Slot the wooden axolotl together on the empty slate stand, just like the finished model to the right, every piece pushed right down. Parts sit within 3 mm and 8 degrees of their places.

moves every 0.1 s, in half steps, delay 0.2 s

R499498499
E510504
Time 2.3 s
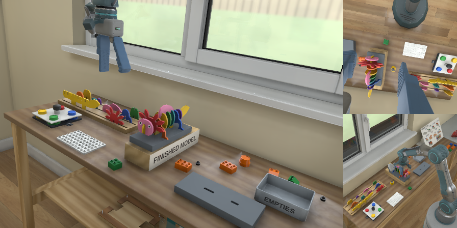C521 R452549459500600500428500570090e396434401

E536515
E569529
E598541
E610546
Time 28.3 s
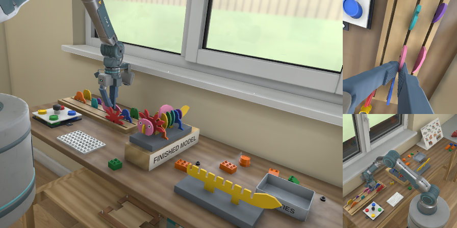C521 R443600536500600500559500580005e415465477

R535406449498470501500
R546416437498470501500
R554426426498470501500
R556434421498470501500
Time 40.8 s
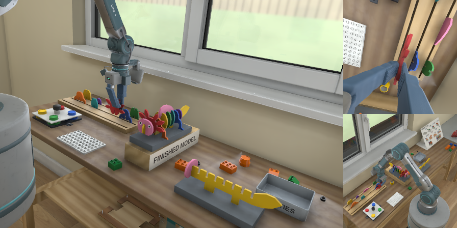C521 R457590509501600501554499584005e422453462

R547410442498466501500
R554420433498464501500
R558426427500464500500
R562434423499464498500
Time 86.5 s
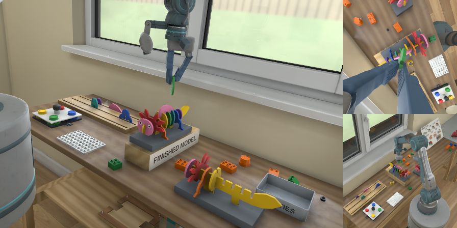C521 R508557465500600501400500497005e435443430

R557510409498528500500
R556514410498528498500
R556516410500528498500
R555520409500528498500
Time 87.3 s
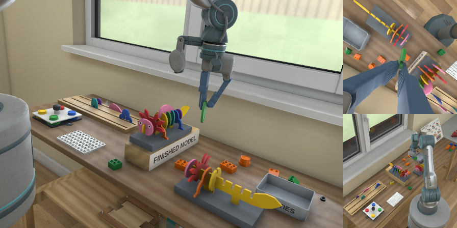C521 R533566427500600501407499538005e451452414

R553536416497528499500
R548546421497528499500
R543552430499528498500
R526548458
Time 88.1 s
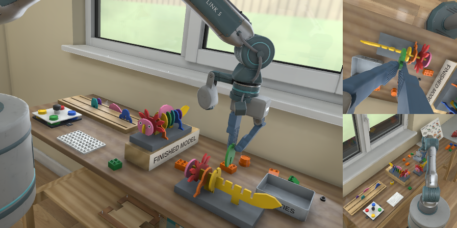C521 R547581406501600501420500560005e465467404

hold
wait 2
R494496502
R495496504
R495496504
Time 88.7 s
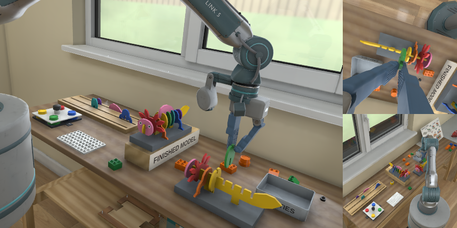C521 R547582406501600500420500560005e465467404

hold
hold
hold
R497508500501500502500
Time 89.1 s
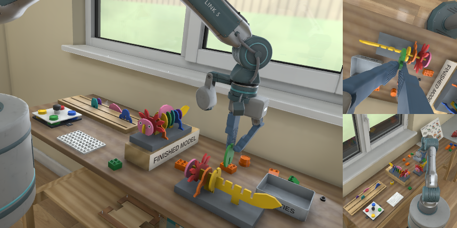C521 R546581407501600500420500560005e465467404

R498524501
R498546501
R498556501500500500500
R497554500
R497542500
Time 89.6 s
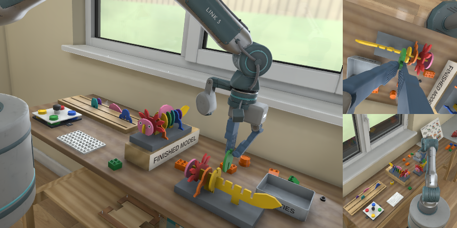C521 R546589407499600501420499560005e468473404

R497532500
R497528500
R497524500
R497520500
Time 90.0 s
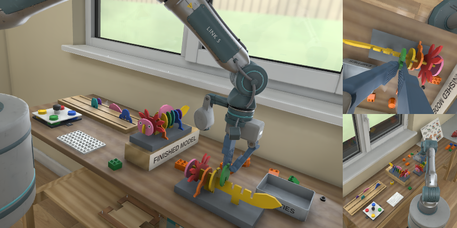C521 R546598407499600501420499560005e471477404

R496516501
R496508501
R496502501
hold
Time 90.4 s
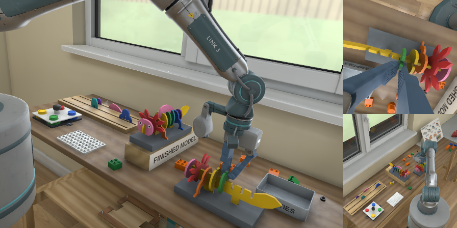C521 R547603407499600501420499560005e472480404

hold
R496498501500502500510
hold
hold
hold
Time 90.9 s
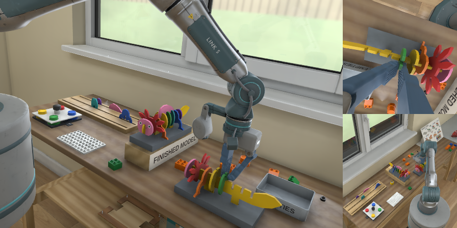C521 R546603407499600501420499561016e472480404

hold
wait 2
R497482500
R497464500
R497436500
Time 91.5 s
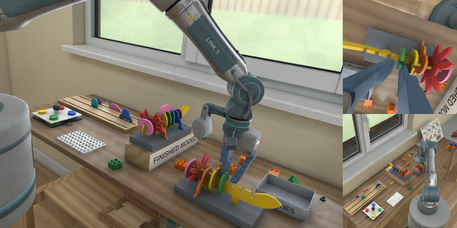C521 R546602407499600501421499561016e472479404

R494416505500498500500
R476410525500490500500
R453420550500480500500
R437434567500476500500
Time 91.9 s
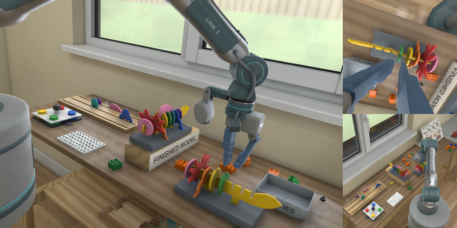C521 R543585410500600501418499557016e466469405

R432444572498476501500
R431452575499476503500
R428456579501476502500
R427460579501476502500
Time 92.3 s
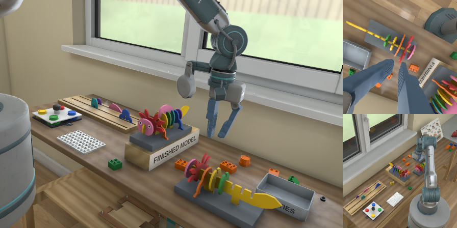C521 R531575423500600500410500543016e455455412

R425464579501476502500
R425470581501476502500
R426474583501476502500
R423476583500476500500
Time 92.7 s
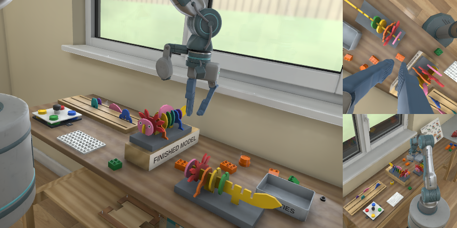C521 R515567442500600500403500525016e444446420

R422478583500476500500
R423482583502476502500
R424486583502476502500
R423490583500478502500
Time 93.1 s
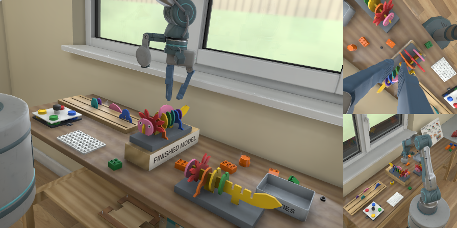C521 R499564460500600500400500507016e434440426

R422494584500478502500
R423496584502476500500
R423498583502476500500
R423500582502476502500
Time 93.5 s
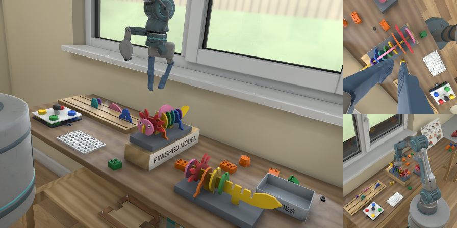C521 R483563477500600500400500490016e425438433

R423506581502476502500
R423510582502476500500
R423512582500476500500
R425514581500476500500
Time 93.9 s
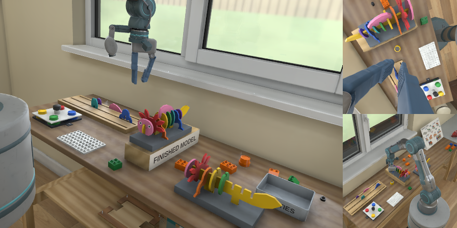C521 R468565495500600500404500473016e419438441

R424516581501476503500
R426518582502476501500
R426522580502476501500
R426526578502476501500
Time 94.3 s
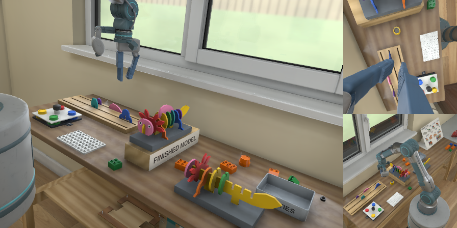C521 R454568510500600499409500458016e413441451

R426530577502476501500
R428534576502476501500
R430536576502478501500
R431540574502478501500
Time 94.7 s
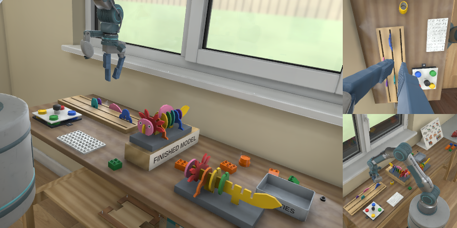C521 R439574527501600499418500443016e408447463

R431542574502476501500
R433548572503476503500
R437552570504476501500
R442562564503476500500
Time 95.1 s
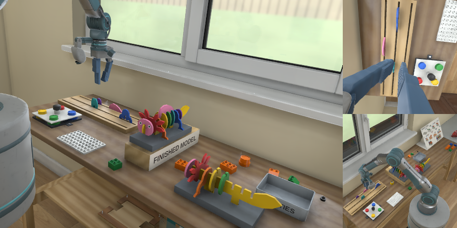C521 R423585545500600499430499428016e402457475

R450566555503478500500
R469556531501486502500
R490538510
R502516499
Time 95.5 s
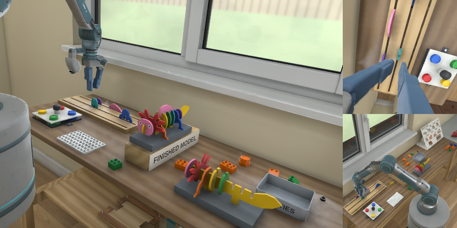C521 R414598555500600499440499420016e398470486

R502504496
R500496497
hold
hold
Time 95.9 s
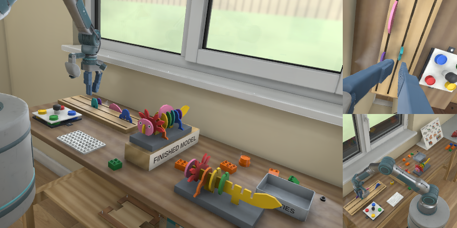C521 R414600555500600500440500420016e398471486

hold
R502498496
R504498495
hold
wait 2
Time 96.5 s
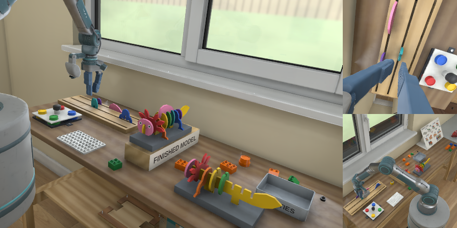C521 R414600555500600500440500420016e399471486

R500502497
R502510496
R503532498
R502550499
R502546499
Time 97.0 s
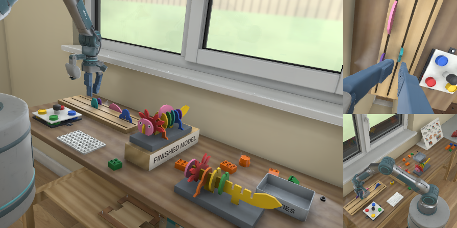C521 R415603554500600500440500420016e399473487

R502528499502500499500
hold
hold
hold
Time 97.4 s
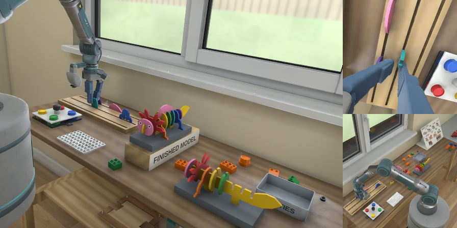C521 R415610555500600500440500420016e400478490

R500498497500500500484
hold
hold
hold
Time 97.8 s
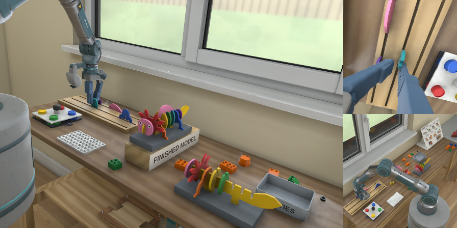C521 R415610555500600500440500420005e400478490

hold
hold
R499484498
R499466498
R500432497
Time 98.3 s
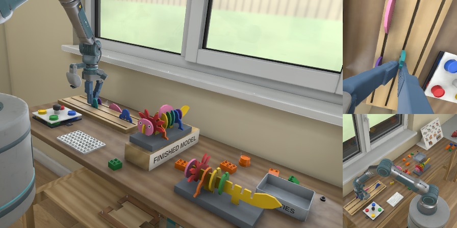C521 R415610555500600500440500420005e399478490

R504408492500502500500
R523402473500510500500
R544414449500518500500
R560426434500524500500
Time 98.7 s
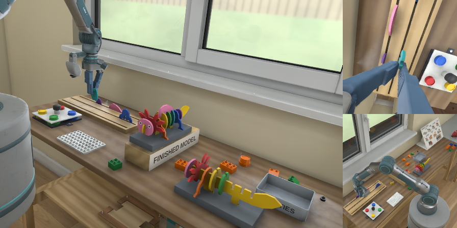C521 R418591551500600501436501423005e399466483

R565436426498524501500
R568444423497524500500
R570448423497524500500
R571450421499524499500
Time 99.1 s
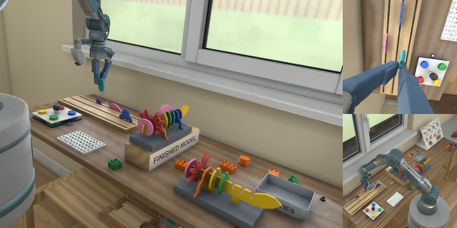C521 R432579536500600500424500435005e405453471

R573454417500524500500
R574458415500524500500
R575462415498524499500
R575466417498522499500
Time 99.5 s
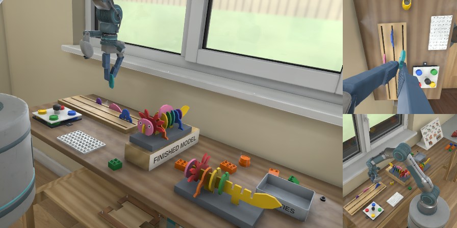C521 R447570519500600501414500450005e410444458

R575468416498524499500
R575472415498524499500
R576474414498524499500
R577478415498524499500
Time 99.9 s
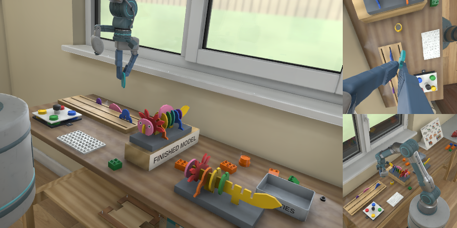C521 R460564504500600501407500463005e415439446

R579480415498524499500
R577482412498522499500
R578486413499522498500
R577488414498524498500
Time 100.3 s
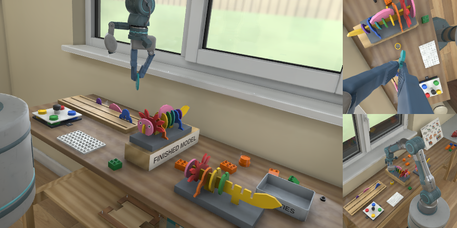C521 R478560484499600501402499482005e421437437

R578492414498524498500
R577496415498524498500
R577498414498524498500
R575502415498524500500
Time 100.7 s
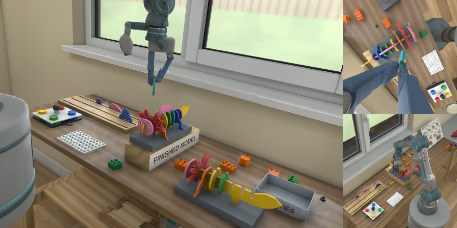C521 R493559468500600501400500497005e427438429

R575504413500524500500
R575508414500524498500
R576510414498522498500
R575514416498522498500
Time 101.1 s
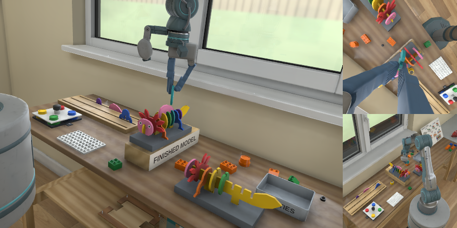C521 R511561448500600501401499517005e437441422

R574518417498524498500
R571522416500524498500
R573524418499524498500
R572528418499524498500
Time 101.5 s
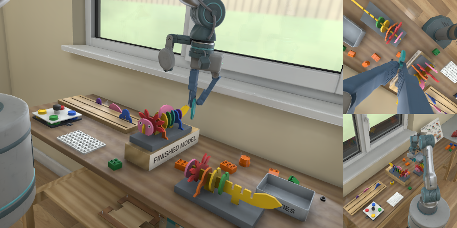C521 R525564432499600500405499531005e447448415

R570532418499524496500
R569538421498524496500
R568544423499524498500
R563554428499522498500
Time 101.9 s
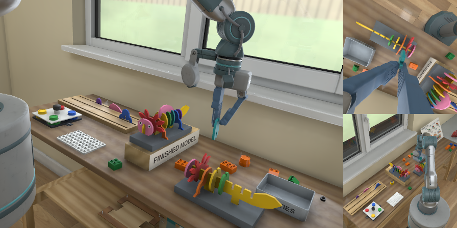C521 R542573413500600500413500550005e459459408

R554562438499522498500
R531552463
R509536489
R497516502
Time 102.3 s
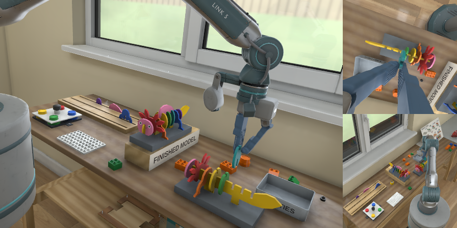C521 R552585402499600500420499560005e469473402

hold
R498496501
R498496501500502500500
hold
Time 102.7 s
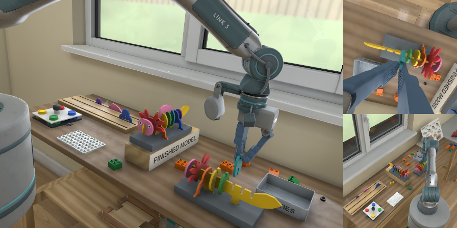C521 R552586402500600500420500560005e469474402

hold
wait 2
R496496501
R494496502
hold
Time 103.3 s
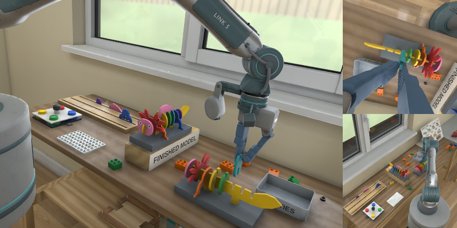C521 R552586402500600500420500560005e469474402

hold
hold
R497508500
R497520500501500502500
R497528500
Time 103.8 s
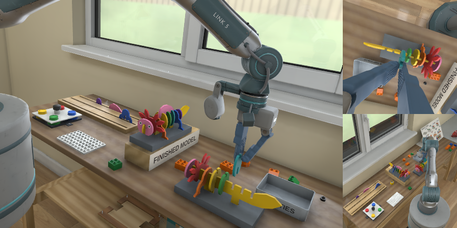C521 R552587403500600500420500560005e469474402

R497528500
R497530500
R497534500
R497534500
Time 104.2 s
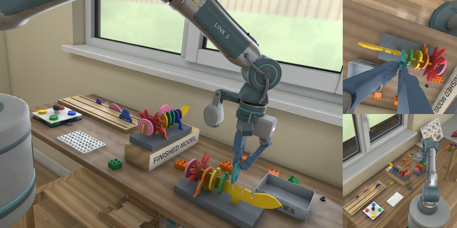C521 R552593403499600500420499560005e471479402

R497530500
R496524501
R496518501
R496512501
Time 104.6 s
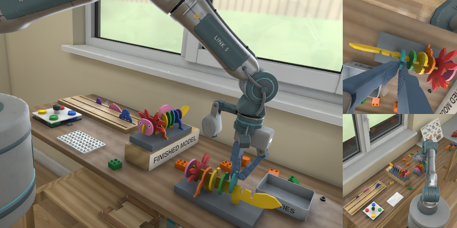C521 R552601402499600500420499560005e473483402

R496510501
hold
hold
hold
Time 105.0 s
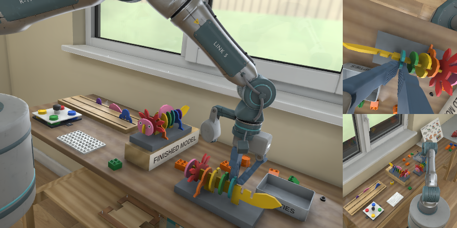C521 R552603402499600500420499560005e474484402

R496498501500500500510
hold
hold
hold
hold
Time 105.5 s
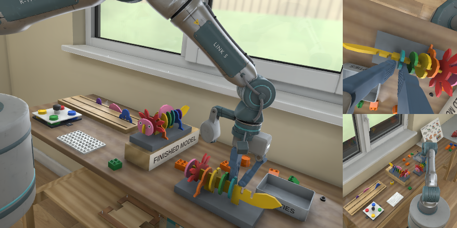C521 R551603403499600500420499560016e474484402

hold
R497482500
R497464500
R498436501
R494414505
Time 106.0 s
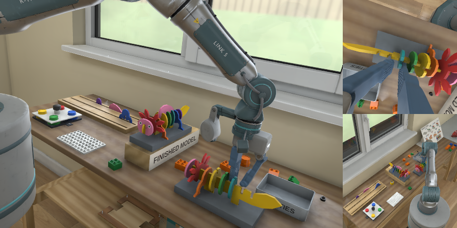C521 R551600403499600500420499560016e473482402

R479404526500488500500
R459410548500476500500
R445424568500470500500
R438434574500470500500
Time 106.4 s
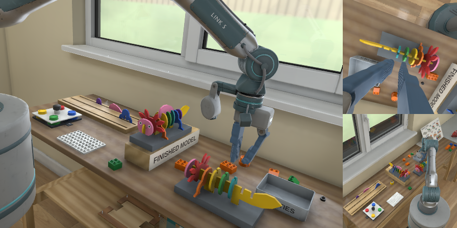C521 R546581410500600500414500551016e466469405

R434444579499470503500
R431450584499468503500
R429456585501468502500
R428462586501470502500
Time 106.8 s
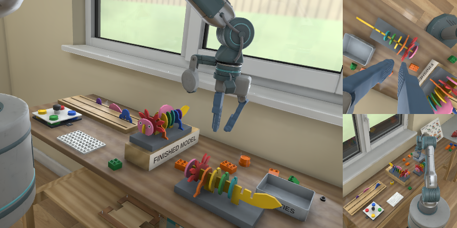C521 R533570427500600499405500530016e455455413

R427468587501470502500
R428474590500470500500
R427480589502470500500
R425484589502468502500
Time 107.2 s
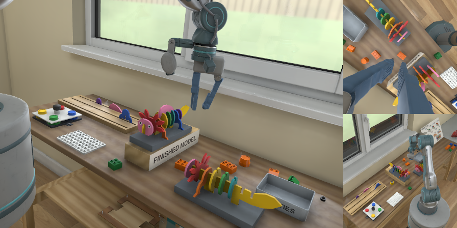C521 R520564443500600499401500511016e444447421

R427490590500468502500
R425494591500470500500
R424502591502470500500
R425506590502470502500
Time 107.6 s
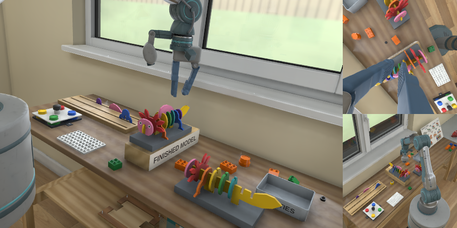C521 R503562464500600499401500486016e435442429

R427512589502470502500
R427518590502470500500
R426522589502470501500
R427528586502470501500
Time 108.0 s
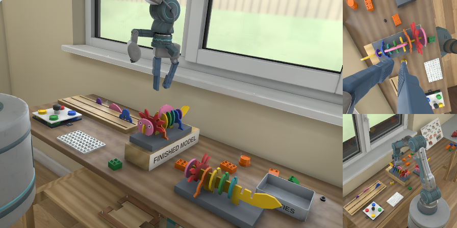C521 R490565481500600499406500467016e429442437

R429534585502468501500
R430538584502468501500
R433544582502470501500
R434548579502470501500
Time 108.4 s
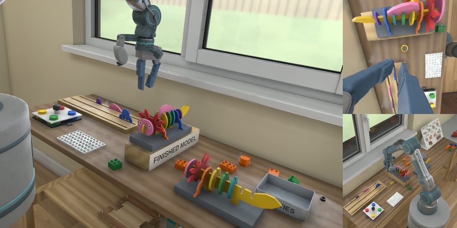C521 R475572499500600499416500446016e425445448

R436554577502470501500
R438562573502470501500
R445572566503470500500
R454576556501472499500
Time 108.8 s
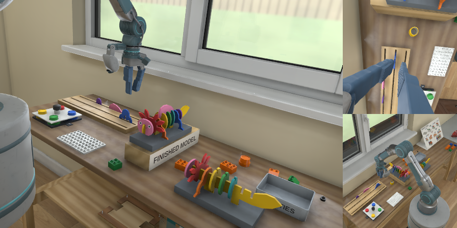C521 R460586518500600499432499427016e422453461

R472562532502482499500
R490540510
R502516499
hold
